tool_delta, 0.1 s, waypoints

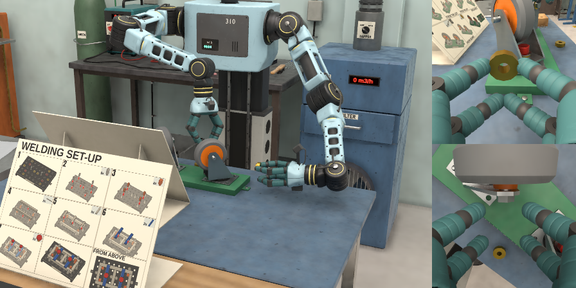R -29 558 1669, 5 99 -17, -95 -1 -32, 32, tips 18 -24 131, 19 24 131, -19 24 131, -19 -24 131. L 139 622 1546, -95 9 31, 32 7 95, 21, tips 19 18 131, 19 -19 131, -19 -6 127, -19 6 127. Base. Camera 1495, 0 33 95, 100 -1 0

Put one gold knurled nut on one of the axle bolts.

R499500506500500501501t500500500i500500500m500501500r500500500 L500500500500500501486t500489496i499518493m500504498r500496498 B500500500
